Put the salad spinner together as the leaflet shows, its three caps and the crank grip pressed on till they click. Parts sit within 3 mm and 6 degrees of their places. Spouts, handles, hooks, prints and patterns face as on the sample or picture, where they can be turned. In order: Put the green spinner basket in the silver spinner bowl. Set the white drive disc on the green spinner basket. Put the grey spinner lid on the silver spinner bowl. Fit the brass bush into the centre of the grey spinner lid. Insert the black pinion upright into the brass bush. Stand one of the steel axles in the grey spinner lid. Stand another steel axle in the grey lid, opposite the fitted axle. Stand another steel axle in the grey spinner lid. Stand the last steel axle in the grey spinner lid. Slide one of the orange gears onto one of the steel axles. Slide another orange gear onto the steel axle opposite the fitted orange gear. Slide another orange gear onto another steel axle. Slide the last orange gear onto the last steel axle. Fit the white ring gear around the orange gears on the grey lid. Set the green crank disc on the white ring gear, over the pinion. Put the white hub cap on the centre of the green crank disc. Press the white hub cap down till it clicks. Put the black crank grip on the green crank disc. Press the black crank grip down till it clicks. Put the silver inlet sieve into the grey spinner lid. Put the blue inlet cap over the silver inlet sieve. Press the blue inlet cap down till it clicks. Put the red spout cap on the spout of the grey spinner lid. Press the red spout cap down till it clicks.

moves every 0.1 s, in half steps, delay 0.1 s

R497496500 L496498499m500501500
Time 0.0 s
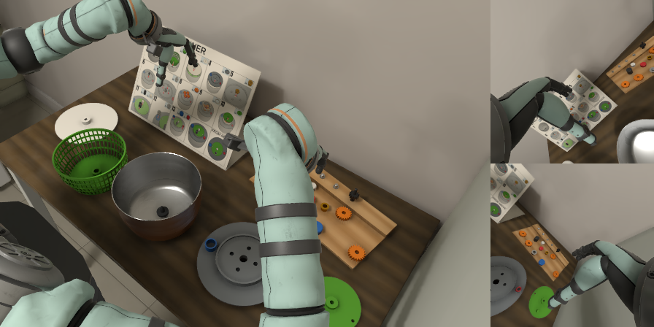C548 R528633356500600500564500577080t513490603i518589604m503590605e513623272 L469630429500600500436500423081t513510603i518411604m503410605e390621429

L480514502t500494501i500506501m500506500
L455538503500502500500t500489501i500511501m500512500
L434558506500504500500t500488501i500513501m500512500
L423568507500504500500t500488500i500511500m500512500
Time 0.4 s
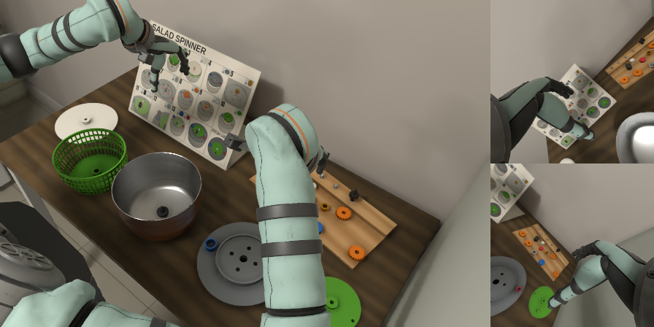C548 R528633356500600500564500577080t513490603i518589604m503590605e513623272 L463636429500600500435500424070t513502605i518420606m503419605e386624430

L420572508500504500500t500489500i500511500m500512500
L420574508500504500500t500488500i500510500m500512500
L423574507499504502500t500496500i500501500m500501500e408558487
L423574507499504502500t500487498i500507499m500503499
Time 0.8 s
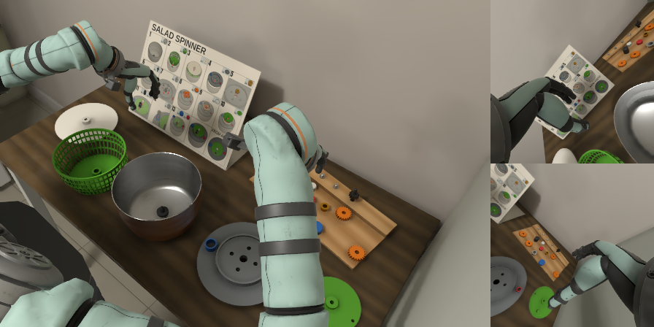C548 R528633356500600500564500577080t513490603i518589604m503590605e513623272 L448651431501600501433501426046t513491605i518432606m504432605e366637432

L421574506500504500500t500497500i500504500m500504500
L421574506500504500500t500499500i500502500m500502500
L423574507499504502500t501490499i500508499m500506500
L423574507499504502500t500501500i500501500m500501500
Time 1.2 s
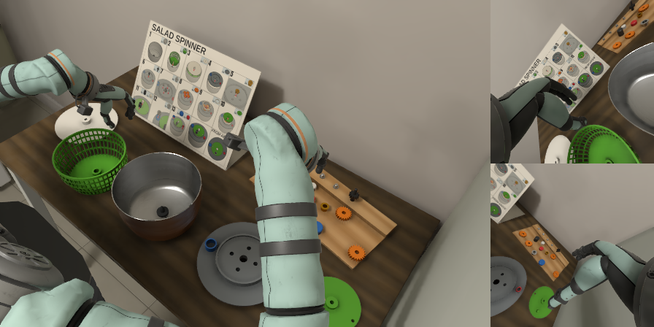C548 R528633356500600500564500577080t513490603i518589604m503590605e513623272 L429670432500600500430500428036t513484604i518436605m504435605e344647426

L423574507500504500500t500502500
L423574507500504500500
L427576506500504500500
L432580505500504500500i500499500
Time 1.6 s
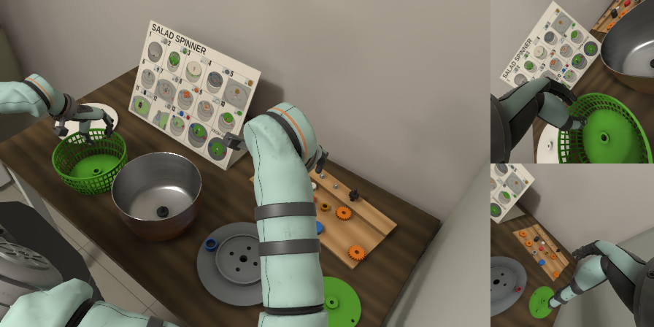C548 R528633356500600500564500577080t513490603i518589604m503590605e513623272 L414685434500600500428500431034t513484604i518438605m504437605e322649419

L452578504500504500500
L480570502500504500500
R498498499 L497548500
L501520498
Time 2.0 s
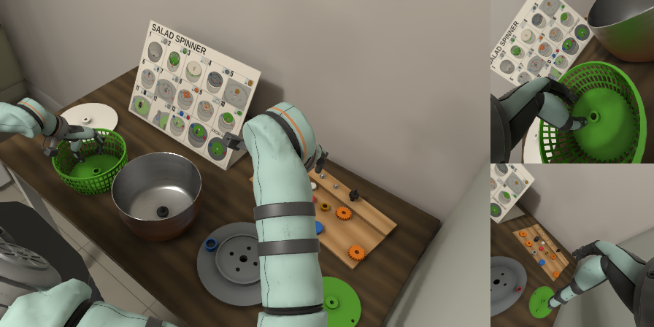C548 R528633356500600500564500577080t513490603i518589604m503590605e513623272 L404704435500600500426500433035t513484604i518437605m504437605e313650412

hold
hold
hold
hold
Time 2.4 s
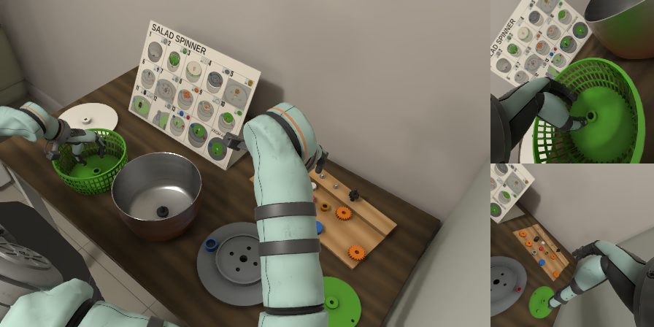C548 R528633356500600500564500577080t513490603i518589604m503590605e513623272 L404706435500600500426500433035t513484604i518437605m504437605e313651411

L498496499
L498494499
hold
hold
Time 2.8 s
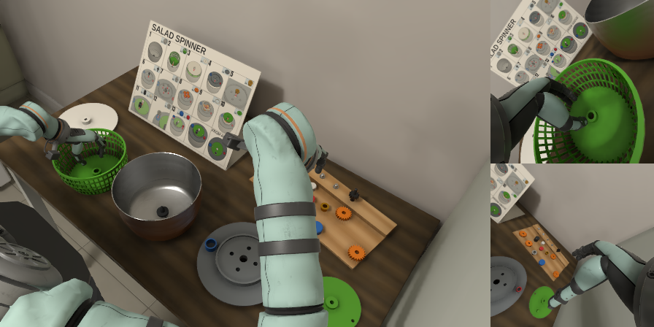C548 R528633356500600500564500577080t513490603i518589604m503590605e513623272 L404705435500600500426500433035t513484604i518437605m504437605e313651411

hold
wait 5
L497518500
L497538500
L497544500
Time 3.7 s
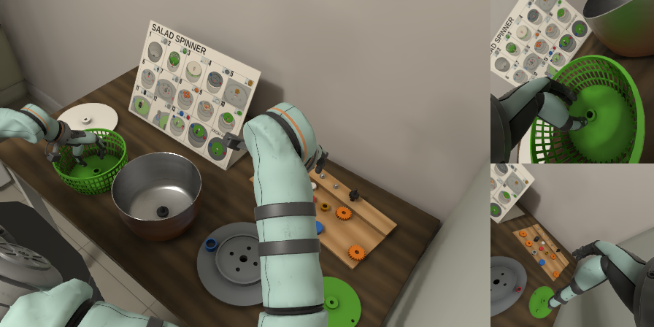C548 R528633356500600500564500577080t513490603i518589604m503590605e513623272 L404707435500600500426500433035t513484604i518437605m504437605e313651410

L499542502
L500534500
L500522497
L498510499
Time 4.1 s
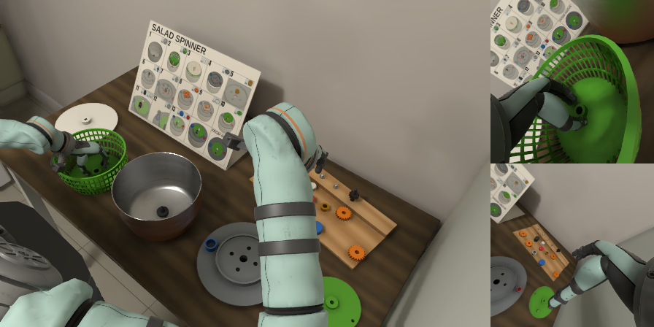C548 R528633356500600500564500577080t513490603i518589604m503590605e513623272 L404717435500600500426500433035t513484604i518437605m504437605e315655408

hold
L498498499
Lt500498500i500503500m500503500
Lt500496500i500505500m500505500
Lt500496500i500505500
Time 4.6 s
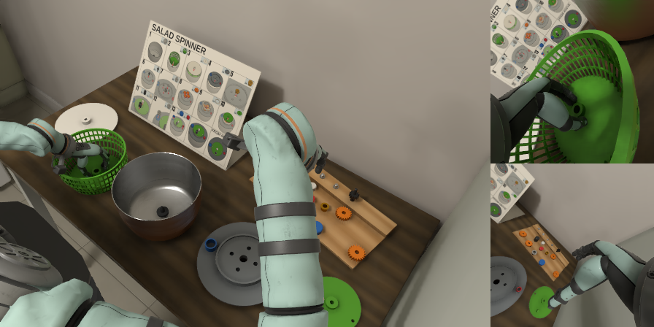C548 R528633356500600500564500577080t513490603i518589604m503590605e513623272 L404719435500600500426500433034t513484604i518437605m504437605e315656407

Lt500496500i500505500m500505500
Lt500497500i500506500m500505500
Lt500497500i500506500m500505500
Lt500496500i500506500m500505500
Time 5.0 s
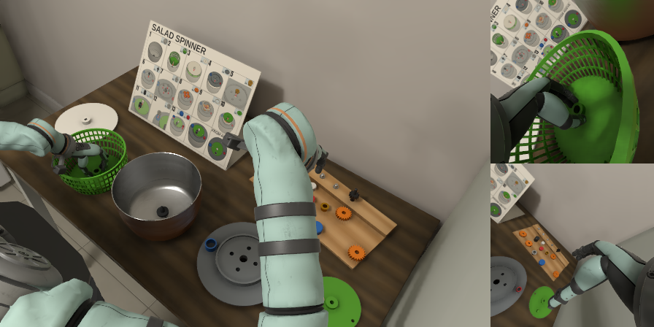C548 R528633356500600500564500577080t513490603i518589604m503590605e513623272 L404719435500600500426500433023t513480604i518444606m504444605e315656407

Lt500501500i500501500m500505500
Lm500505500
Lt500495499i500505498m500500499
Lt501488498i500508498m500500499
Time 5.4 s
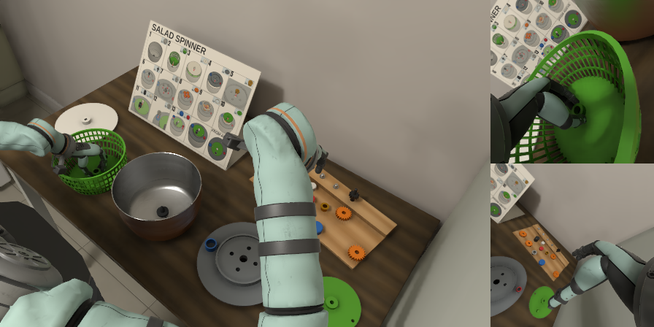C548 R528633356500600500564500577080t513490603i518589604m503590605e513623272 L404718435500600500426500433021t513481605i518446606m504448606e315656407

Lt501487497m500501499
Li499507498
Li499508498m500503499
Lt500490498
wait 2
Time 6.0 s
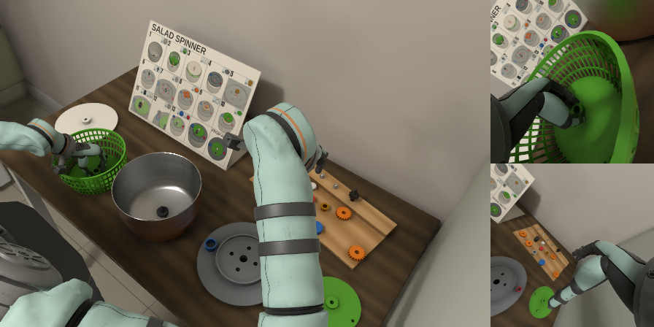C548 R528633356500600500564500577080t513490603i518589604m503590605e513623272 L404719435500600500426500433018t513478604i518448606m503447605e315656407

L498472499t501489497i499508497
L500446497500502500500t501488497
L508424494i499509497m500504499
L515408489500502500500t501487497e501470533
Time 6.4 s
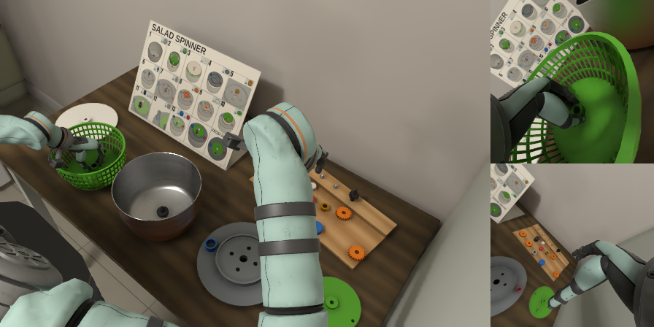C548 R528633356500600500564500577080t513490603i518589604m503590605e513623272 L404711435500600500425500434018t513478604i517448606m503448605e314654408

L519402487500504500500t502486496i500510497m500504498
L523406483
L536416473500504500500
L553430463500504500500
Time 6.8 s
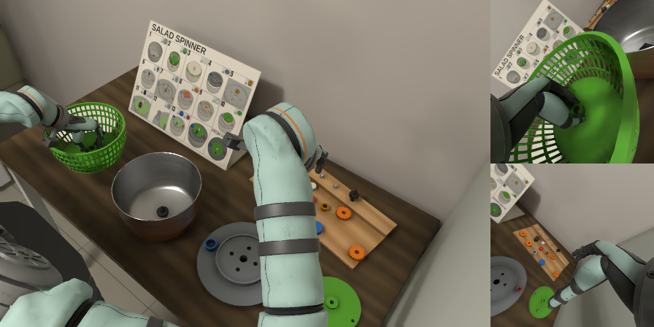C548 R528633356500600500564500577080t513490603i518589604m503590605e513623272 L409691432500600500424500435017t513478604i518448606m503448605e316648415

L567450455
L574466450500504500500
L578480446
L579490444498504499500
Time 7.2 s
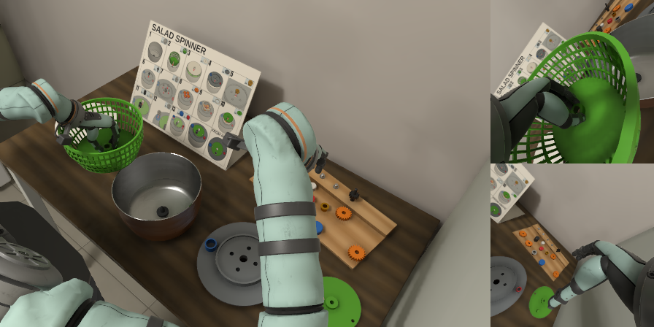C548 R528633356500600500564500577080t513490603i518589604m503590605e513623272 L425681422500600500422500437017t513478604i518448606m503448605e332652419

L579494444
L578496446500504500500
L578496446
L576498449
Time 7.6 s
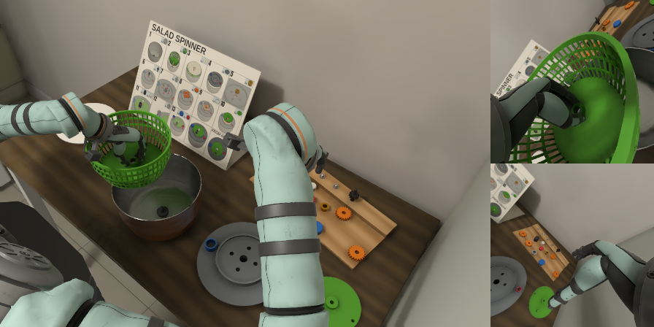C548 R528633356500600500564500577080t513490603i518589604m503590605e513623272 L443681410499600500420500439017t513478604i518448606m503448605e353659416

L555512460500502497500
L531522476e526500494
L512514489500502497500e510496501
hold
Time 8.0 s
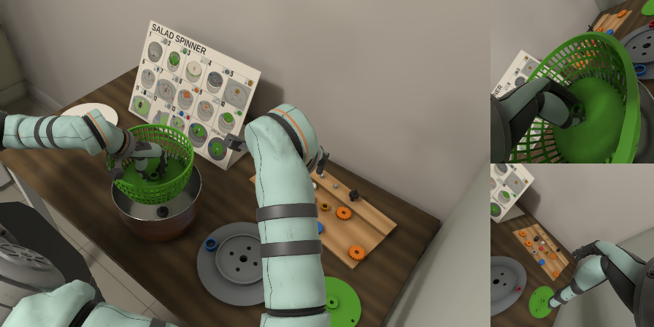C548 R528633356500600500564500577080t513490603i518589604m503590605e513623272 L454684402500600500420500440017t513478604i518448606m503448605e367660412

hold
L497498500500500500500
L497498500
hold
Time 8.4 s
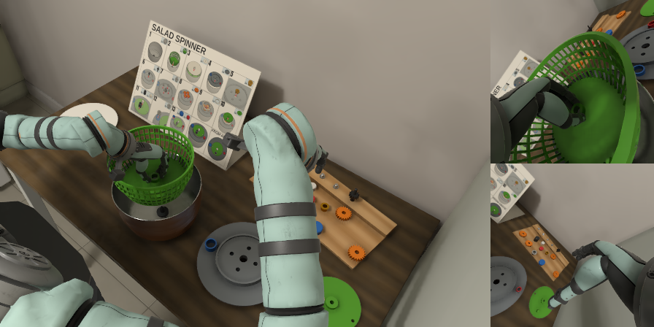C548 R528633356500600500564500577080t513490603i518589604m503590605e513623272 L454684402500600500420500441017t513478604i518448606m503448605e367660412

hold
hold
L494496500
hold
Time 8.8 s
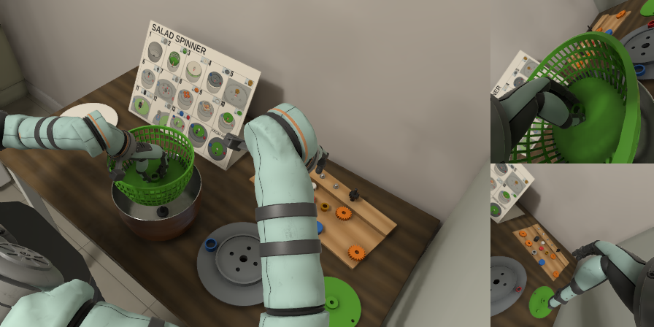C548 R528633356500600500564500577080t513490603i518589604m503590605e513623272 L454684402500600500420500440017t513478604i518448606m503448605e367660412

hold
hold
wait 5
L497526500498500499500
L497556500
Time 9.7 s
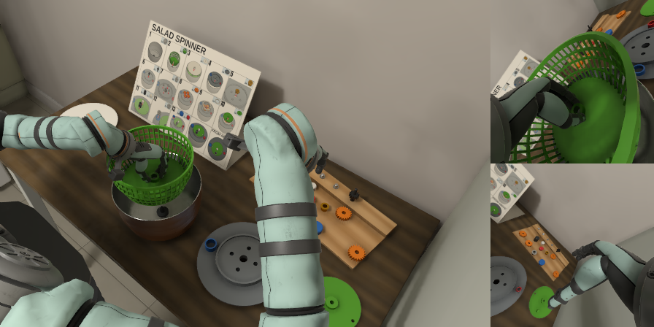C548 R528633356500600500564500577080t513490603i518589604m503590605e513623272 L454684402500600500420500440017t513478604i518448606m503448605e366660412

L496570499498500496500
L496574499
L497568500498500496500
L498556499t500487497i499511496m501504499e491504498
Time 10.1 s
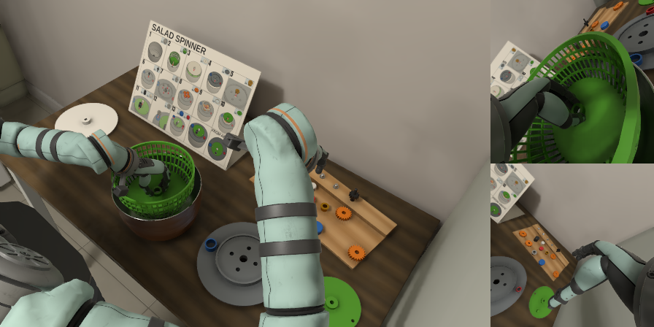C548 R528633356500600500564500577080t513490603i518589604m503590605e513623272 L454700402502600499420501440017t513478604i518448606m503448605e362663410

L496544499e497502500
L497530500
L497512500
hold
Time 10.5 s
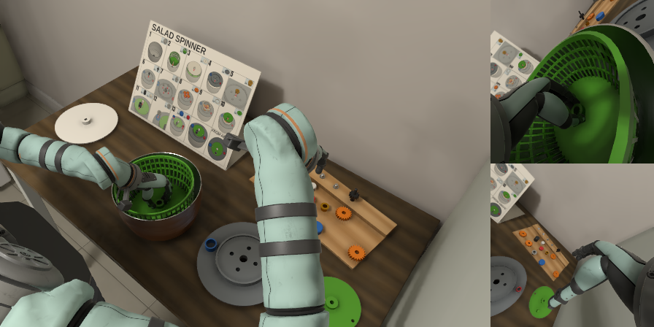C548 R528633356500600500564500577080t513490603i518589604m503590605e513623272 L454711402503600498420502440018t512478605i518449605m504448605e361664409

Lt502486496
hold
L497498500
L498502499
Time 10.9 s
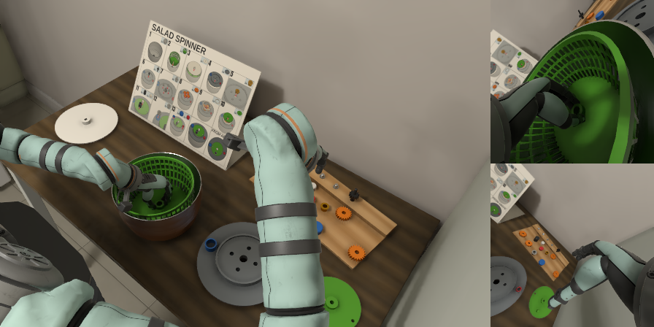C548 R528633356500600500564500577080t513490603i518589604m503590605e513623272 L454711402503600498420502440017t512478604i518449605m504448605e361664409

L498506499
L497506500
L497508500
L496510499
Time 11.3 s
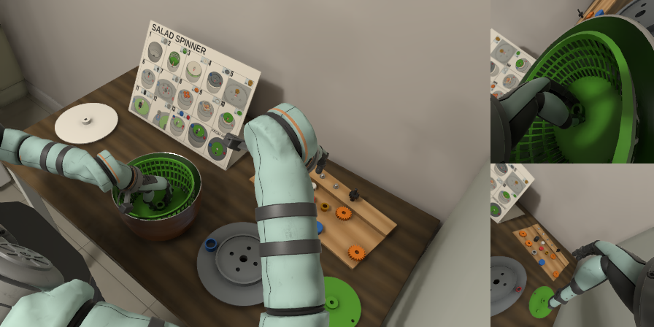C548 R528633356500600500564500577080t513490603i518589604m503590605e513623272 L454712402503600498420502440017t512478604i518449605m504448605e361664409

L494510498
L496508499
L496508499t503487497m500505498
hold
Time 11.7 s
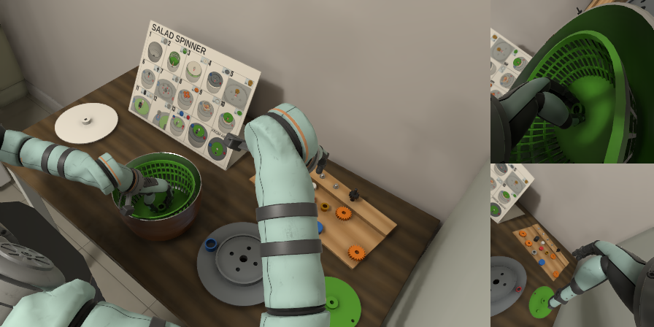C548 R528633356500600500564500577080t513490603i518589604m503590605e513623272 L454714402504600498420502440017t512477604i518448606m504447606e361664408

hold
hold
Lt500494498i499506498m500502499
Lt499500500i500501500m500500501
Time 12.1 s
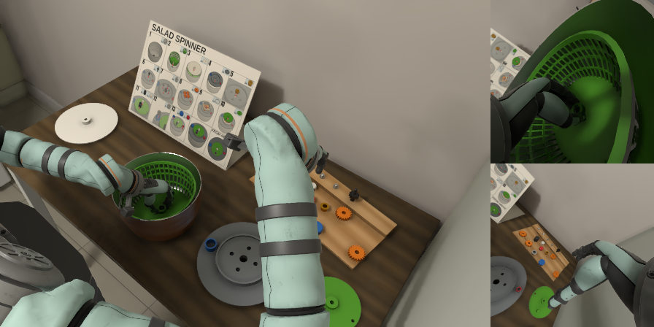C548 R528633356500600500564500577080t513490603i518589604m503590605e513623272 L454715402504600498420502440017t514477604i518448606m504447605e362664408

L496496499t500501500i500499500m500499500
L496494499t500502500i500499500m500498500
Lt500502500i500499500
Lt500503500i500498500m500498500
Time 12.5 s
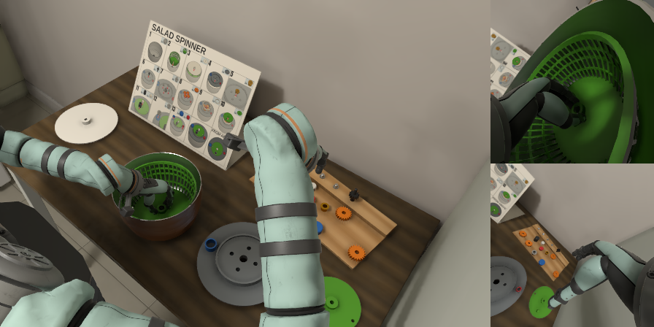C548 R528633356500600500564500577080t513490603i518589604m503590605e513623272 L454715402503600498420502440021t514479605i518445606m504445606e361664408

Lt500503500i500494499m500495499
Li499494499
Lt499501500i499497499
L497492500m500499500
